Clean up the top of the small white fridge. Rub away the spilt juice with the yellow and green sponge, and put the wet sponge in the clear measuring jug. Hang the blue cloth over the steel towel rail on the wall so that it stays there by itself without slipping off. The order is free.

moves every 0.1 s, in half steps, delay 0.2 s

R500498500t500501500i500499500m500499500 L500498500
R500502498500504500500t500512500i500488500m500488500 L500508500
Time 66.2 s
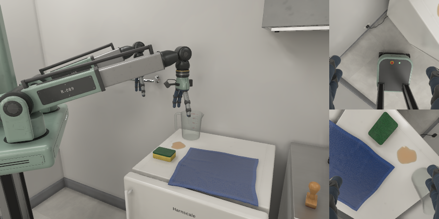C517 R519577496500600500469500595126t500425646i512574647m488574647e496522488 L464572568500600500531500405126t500575645i512426647m488426647e441519560

R503506496500512500500 L502526500
R506516491500526500500t500511499i500489499m500489499 L504556501
R509526485500542500500t500507499i500490499m500490499 L506588501
R510534481500554500500t500506500i500489500m500489500 L502612500
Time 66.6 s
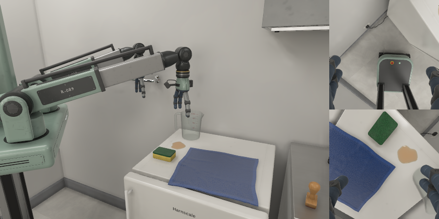C517 R519578495500600500473500596110t500436646i512562647m488562647e496522488 L464575568500600500531500405126t500575645i512426647m488426647e441520560

R512540478500560500500t500506500i500488500m500488500 L498626500
R512542478500562500500t500506500i500488500m500488500 L492632499
R513542476500564500500t500507500i500488500m500488500 L487632495
R510542478500564500500t500508500i500488500m500488500 L479632494
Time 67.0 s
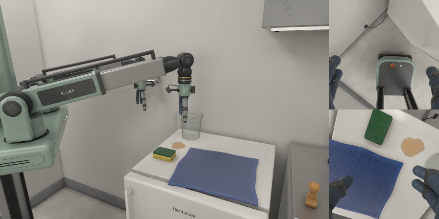C517 R521585492500600500506500600089t500444646i512550647m488550647e497527486 L465595568500600500531500405126t500575645i512426647m488426647e441535560

R509540475500564500500t500509500i500488500m500488500 L473632491
R509540475500562500500t500509500i500490500m500490500 L467630490
R509542475500564500500t500509500i500495500m500495500 L462628487
R508542477500564500500t500509500i500497500m500497500 L454624485
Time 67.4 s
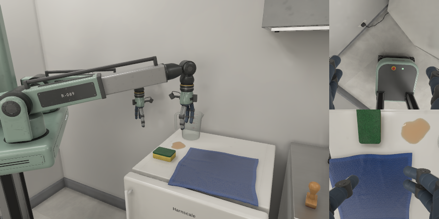C517 R523592488500600500544500590066t500453646i512536647m488536647e499534482 L461619567500600500531500405126t500575645i512426647m488426647e438555559

R506542477500564500500t500507500i500499500m500499500 L448622484
R507540475500564500500t500508499i500491499m500491499 L443620481
R507540475500564500500t500505500i500499500m500499500 L437616480
R505542474500564500500t500505499i500496499m500496499 L431612477
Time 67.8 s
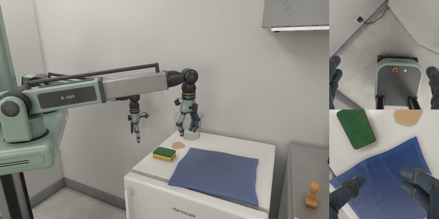C517 R525600484500600500575500566052t500463646i512532647m488532647e501541479 L453642564500600500531500405126t500575645i512426647m488426647e431573557

R505542474500562500500t500502500i500503500m500503500 L425608476
R503542474500562500500 L419604475
R503540474500564500500 L414600472
R503540474498564500500 L415588474
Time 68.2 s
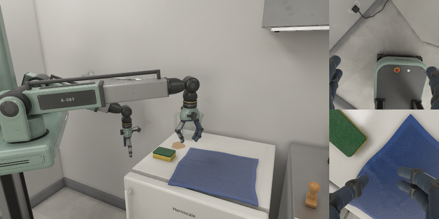C517 R526608479500600500595500532044t500468645i512529646m488529646e502547475 L441663560500600500531500405126t500575645i512426647m488426647e420590553

R502542476498564500500 L423572475
R502542476500562500500 L443550481
R500542476500560500500 L465530489
R500546478500550500500 L483512495
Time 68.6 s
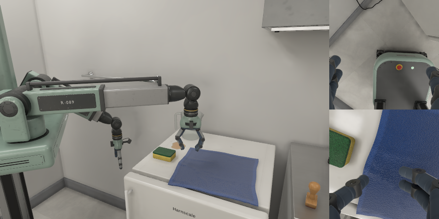C517 R526616475500600500600500493046t500468645i512531646m488531646e502554471 L426678555500600500531500405126t500575645i512426647m488426647e408602549

R499552484500538500500 L494504499
R500552492500524498500
R500548498
R500538500 L500498500
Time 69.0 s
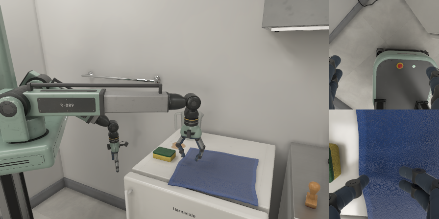C517 R526625471500600500593501464046t500468645i512531646m488531646e502561467 L423681554500600500531500405126t500575645i512426647m488426647e404605548

R500528500
R500516500
hold
Ri500501501m500501501
